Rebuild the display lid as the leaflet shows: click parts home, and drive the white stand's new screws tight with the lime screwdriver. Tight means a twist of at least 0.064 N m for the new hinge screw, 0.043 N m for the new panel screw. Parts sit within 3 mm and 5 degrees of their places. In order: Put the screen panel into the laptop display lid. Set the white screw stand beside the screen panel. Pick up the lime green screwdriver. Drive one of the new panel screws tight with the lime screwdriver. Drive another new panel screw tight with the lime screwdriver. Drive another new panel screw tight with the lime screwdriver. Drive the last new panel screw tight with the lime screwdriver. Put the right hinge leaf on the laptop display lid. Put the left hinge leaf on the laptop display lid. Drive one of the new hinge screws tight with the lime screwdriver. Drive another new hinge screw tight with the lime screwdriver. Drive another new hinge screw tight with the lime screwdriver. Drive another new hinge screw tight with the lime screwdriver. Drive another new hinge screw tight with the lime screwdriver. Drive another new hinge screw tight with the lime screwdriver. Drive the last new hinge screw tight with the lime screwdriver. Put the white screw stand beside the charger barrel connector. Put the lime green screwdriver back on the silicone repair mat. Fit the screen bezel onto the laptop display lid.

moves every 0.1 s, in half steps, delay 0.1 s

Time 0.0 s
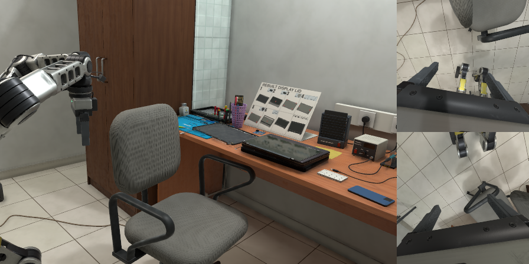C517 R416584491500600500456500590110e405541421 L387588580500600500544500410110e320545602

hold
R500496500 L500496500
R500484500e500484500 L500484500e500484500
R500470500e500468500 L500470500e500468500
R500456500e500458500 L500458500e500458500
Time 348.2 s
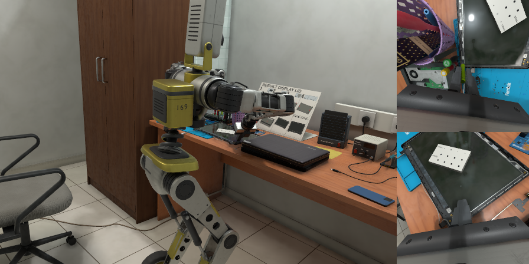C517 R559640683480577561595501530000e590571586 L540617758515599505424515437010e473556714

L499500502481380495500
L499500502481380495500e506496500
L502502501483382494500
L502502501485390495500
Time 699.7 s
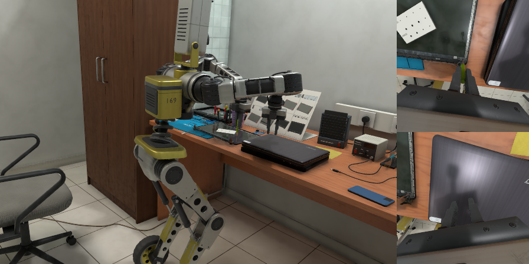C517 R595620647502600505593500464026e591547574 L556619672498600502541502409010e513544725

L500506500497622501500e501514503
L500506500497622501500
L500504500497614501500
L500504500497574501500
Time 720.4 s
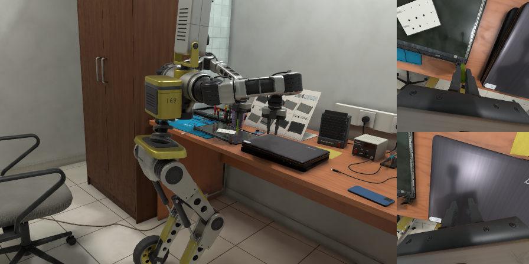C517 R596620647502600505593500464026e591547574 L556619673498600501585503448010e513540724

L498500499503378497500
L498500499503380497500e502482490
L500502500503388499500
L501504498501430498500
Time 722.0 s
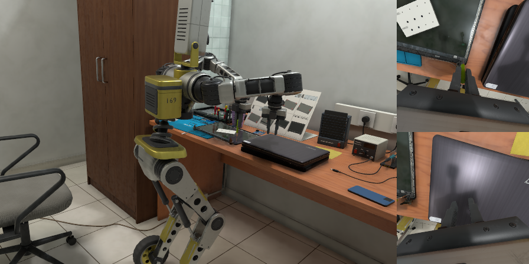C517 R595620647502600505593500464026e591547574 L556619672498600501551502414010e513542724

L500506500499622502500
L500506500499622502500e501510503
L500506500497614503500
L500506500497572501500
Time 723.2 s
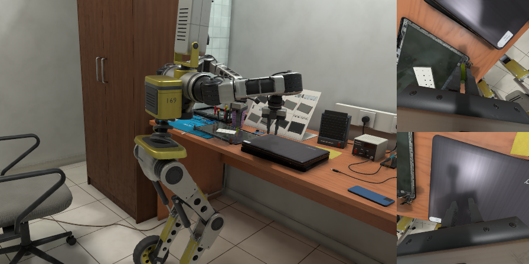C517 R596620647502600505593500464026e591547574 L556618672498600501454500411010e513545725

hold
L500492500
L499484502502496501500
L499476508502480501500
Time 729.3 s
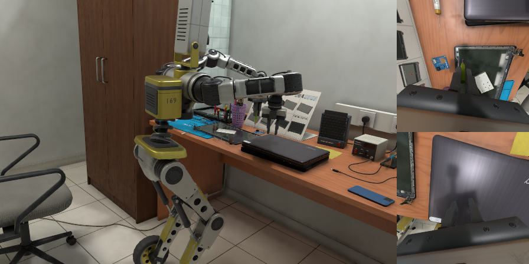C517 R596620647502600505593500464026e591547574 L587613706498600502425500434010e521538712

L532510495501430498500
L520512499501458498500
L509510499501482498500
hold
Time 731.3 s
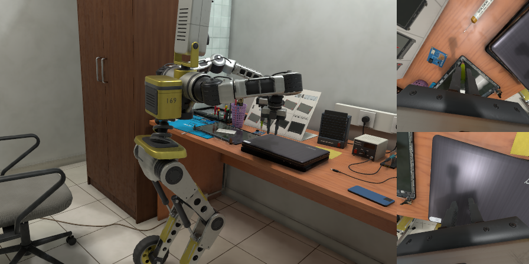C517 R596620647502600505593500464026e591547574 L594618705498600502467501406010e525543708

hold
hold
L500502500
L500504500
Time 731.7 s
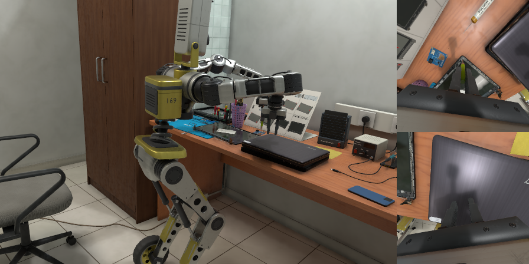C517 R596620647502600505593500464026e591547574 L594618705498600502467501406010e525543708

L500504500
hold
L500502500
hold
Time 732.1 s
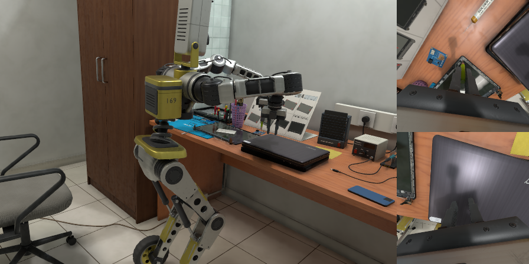C517 R596620647502600505593500464026e591547574 L594619705498600502467501406010e525543708

hold
L500502500499546502500
L501504498499592502500
L500504500497610501500e499520515
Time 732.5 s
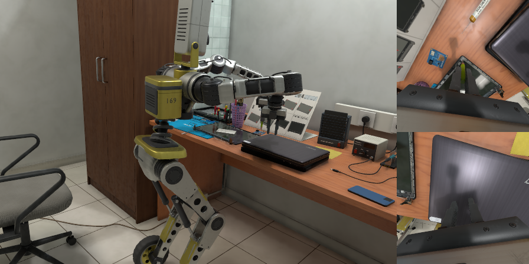C517 R596620647502600505593500464026e591547574 L594619705498600502446500416010e525544708

L499504502497612501500
L501502503497612501500
L501502503499612502500
L499502502500612500500
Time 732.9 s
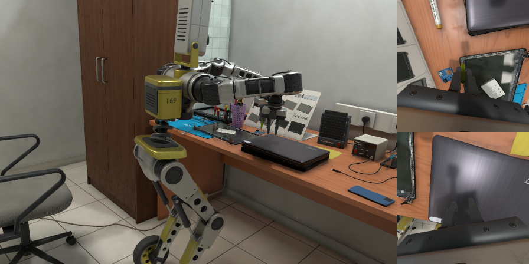C517 R595620647502600505593500464026e591547574 L594619704498600501402498483010e525548710

L499502502500612500500
L499502504499612502500
L501502504499612502500
L501502504497612501500
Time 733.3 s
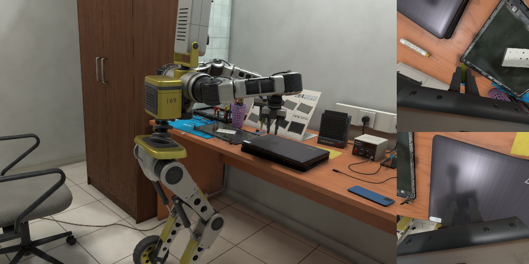C517 R596620647502600505593500464026e591547574 L593619704497600501421497562010e524550712

L501502503498610499500
L502502501498610499500
L502502501498612499500
L501502503497612501500
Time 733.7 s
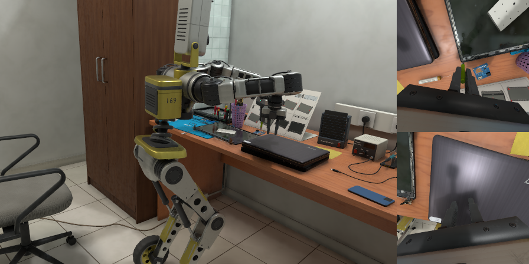C517 R595620647502600505593500464026e591547574 L593619704497600501492498600010e524551713

L501502503497612501500
L503500503498612499500e499500502
L504500501498612499500
L504500501500612500500
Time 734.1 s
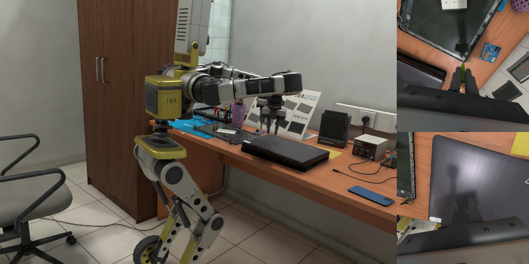C517 R595620647502600505593500464026e591547574 L593619705497600501569501572010e524552713

L502502501500612500500
L501502503498612499500
L501502503497612501500
L504502501497612501500
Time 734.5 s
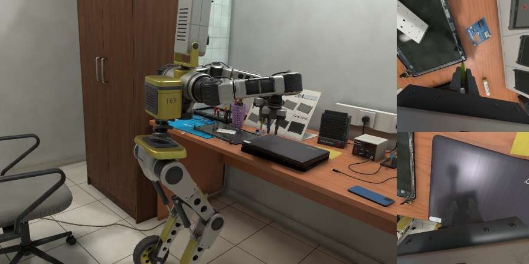C517 R595620647502600505593500464026e591547574 L593619705498600501600502497010e524554714

L504502499497612501500
L502502501498612499500
L502502501498612499500
L503502499498612499500
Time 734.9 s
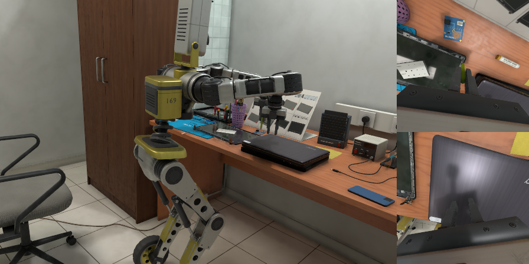C517 R595620647502600505593500464026e591547574 L593619705498600501565502424010e524555714

L503504499500604500500
L503504499500566500500
L502504501500524500500
hold
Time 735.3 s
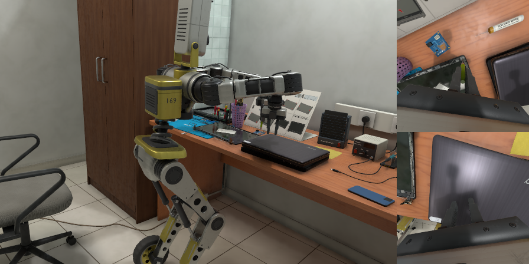C517 R595620647502600505593500464026e591547574 L593619705497600502510502401010e524556714

hold
L502500501
L504496501
L504492501
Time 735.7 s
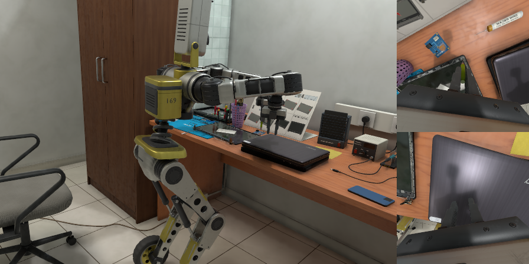C517 R596620647502600505593500464026e591547574 L593619705497600502510502401010e524556714

L501490498501492498500e500484500
L499490497501450498500
L500492500501406498500
L499494502501384498500
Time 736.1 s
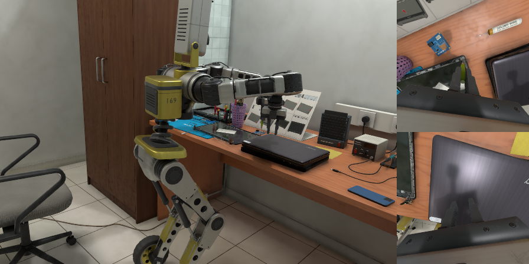C517 R596620647502600505593500464026e591547574 L594617705498600502535502406010e524553714

L498494499503380499500
L498494499503380499500
L500494500503380499500
L500496500503380497500
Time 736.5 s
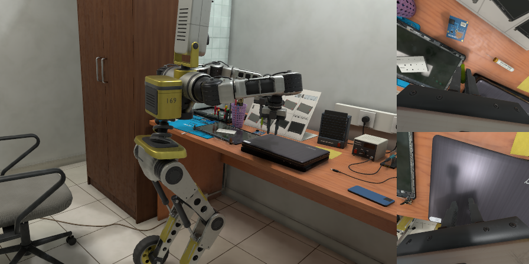C517 R596620647502600505593500464026e591547574 L593616705498600502595503468010e524552713

L501498498503380497500
L498500499501380496500
L498500499501378498500
L500500500503378499500e503486492
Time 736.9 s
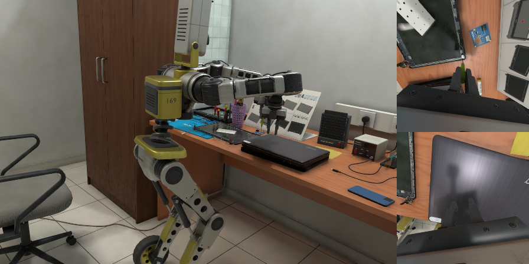C517 R596620647502600505593500464026e591547574 L593615705498600502584501554010e523551714

L501500498503380499500
L501500498503380497500
L500500500503380497500
L500500500503380499500
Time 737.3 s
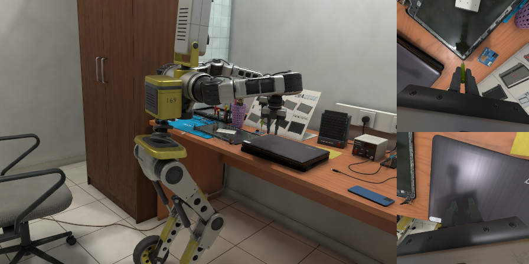C517 R596620647502600505593500464026e591547574 L593615704498600502510498600010e524548712

L501500498503380499500
L500500500503378497500
L500500500503378497500
L500500500503380499500
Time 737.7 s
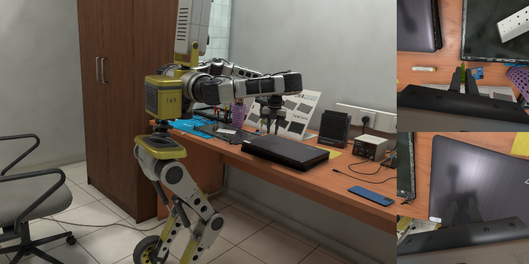C517 R596620647502600505593500464026e591547574 L593615704498600502428497569010e524547712

L502500501503380499500
L502500501503380499500
L500500500503380497500
L500500500503380497500e501484492
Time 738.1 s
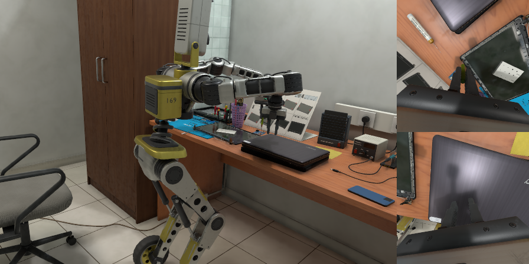C517 R596620647502600505593500464026e591547574 L594615705498600502401498487010e525546710

L500498500503378499500
L502498501501378498500
L500500500501388496500
L499500502503430499500
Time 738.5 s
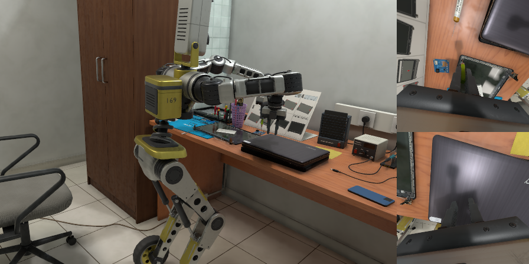C517 R596620647502600505593500464026e591547574 L594615705498600501448500414010e525543709

L500500500500474500500
hold
hold
hold
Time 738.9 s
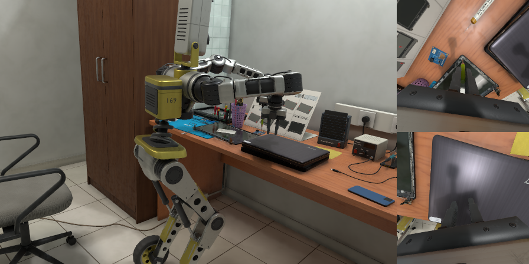C517 R596620647502600505593500464026e591547574 L594615705498600501467501405010e525543708

hold
L500504500
L500508500500502500500
L500512500
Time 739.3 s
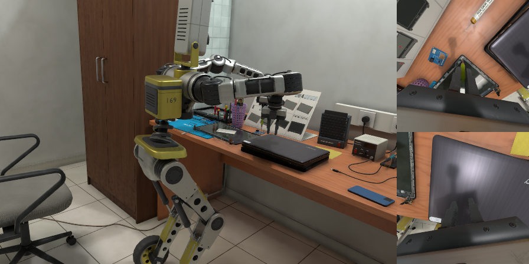C517 R596620647502600505593500464026e591547574 L594616705498600501467501406010e525544709

L501510498
L500506500
L499502502
hold
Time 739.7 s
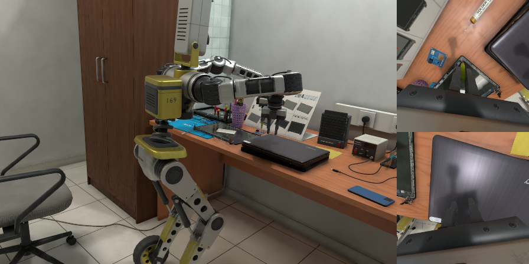C517 R596620647502600505593500464026e591547574 L594618704498600501466501406010e525544709

L498500499
hold
L500502500
hold
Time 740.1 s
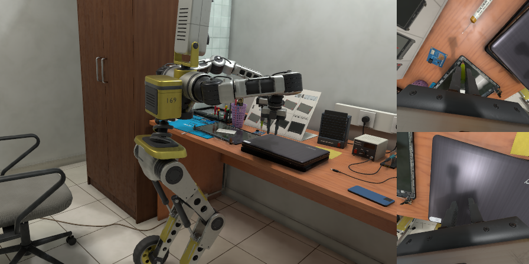C517 R596620647502600505593500464026e591547574 L594618704498600501466501406010e525544709

hold
hold
L500502500
L500504500
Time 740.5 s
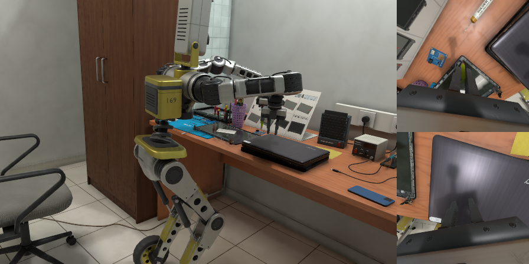C517 R596620647502600505593500464026e591547574 L594618704498600501466501406010e525544709

hold
L500502500
hold
L500502500
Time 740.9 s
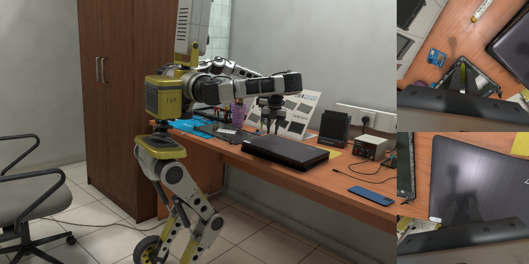C517 R596620647502600505593500464026e591547574 L594619704498600501466501406010e525545709

hold
hold
L500502500500546500500
L500504500499594502500
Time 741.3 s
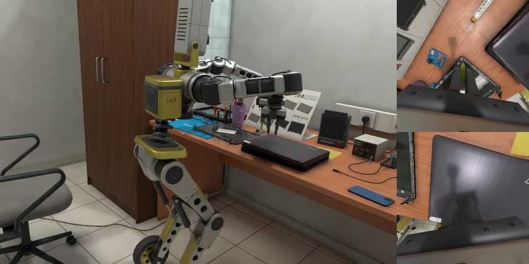C517 R596620647502600505593500464026e591547574 L594619704498600501463501407010e525545709

L500504500499610502500
L500504500497612501500
L500504500497612503500
L498504499497612503500
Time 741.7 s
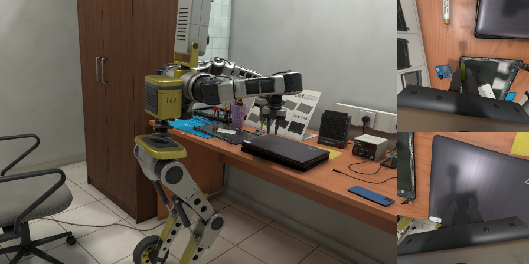C517 R595620647502600505593500464026e591547574 L594619704498600502407499464010e525547710

L498504499497612501500
L499504497497614501500
L501504498497614503500
L501504498497612503500
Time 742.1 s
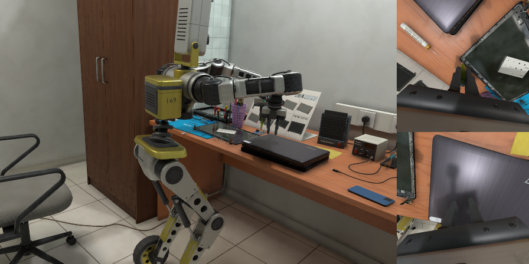C517 R595620647502600505593500464026e591547574 L593619705498600503411497545010e524549711

L499504497495612502500e499506504
L499504497496612501500
L501502496496612501500
L503500497496612501500
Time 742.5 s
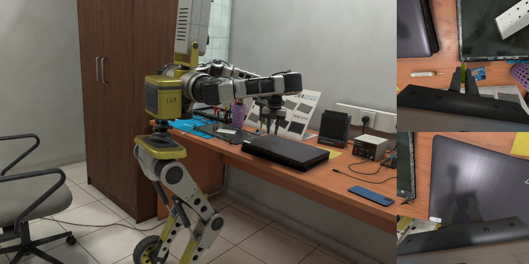C517 R595620647502600505593500464026e591547574 L593619705497600503473497596010e524550712

L503500499495612502500
L503502499495612502500
L503502499496612501500
L503500499494612500500
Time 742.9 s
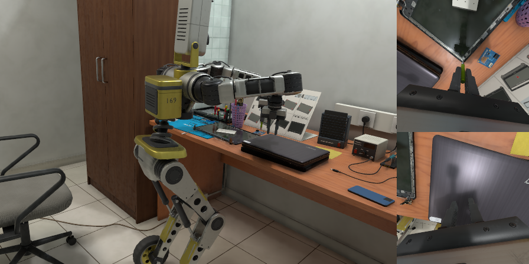C517 R595620647502600505593500464026e591547574 L593619705497600503553499585010e524552713

L503500499494612500500
L503502499496612501500
L503502499497612501500e500502500
L503502499496612501500
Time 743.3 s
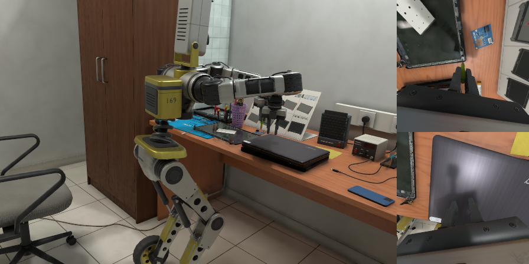C517 R595620647502600505593500464026e591547574 L593619705498600503598502517010e524553713

L503502497496612501500
L503502499496612501500
L503502497495612502500
L503502497495612502500
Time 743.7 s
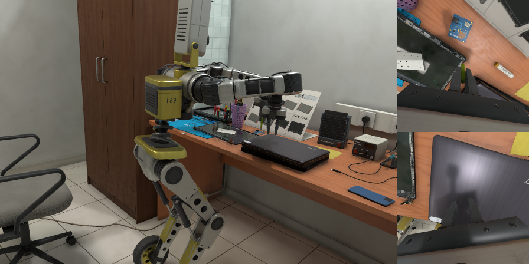C517 R595620647502600505593500464026e591547574 L593619705498600502579503439010e524555713

L501502496496612501500
L501502496496606501500
L501502498497566501500
L501502498498524499500
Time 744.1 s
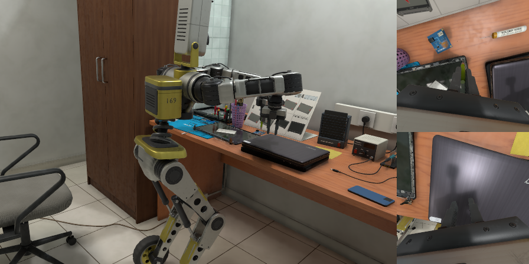C517 R595620647502600505593500464026e591547574 L593619705497600502513503401010e524556713

hold
hold
L503498497
L503494497
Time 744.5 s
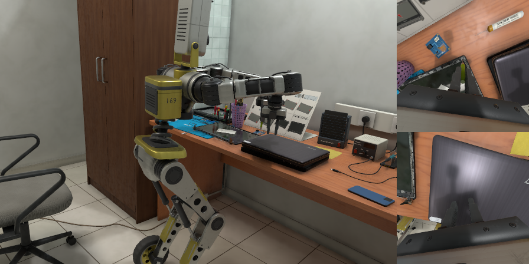C517 R596620647502600505593500464026e591547574 L593619705498600502509503400010e524555713

L501492498
L499492502500492500500
L499492502500450500500
L499492502503406499500e501488498
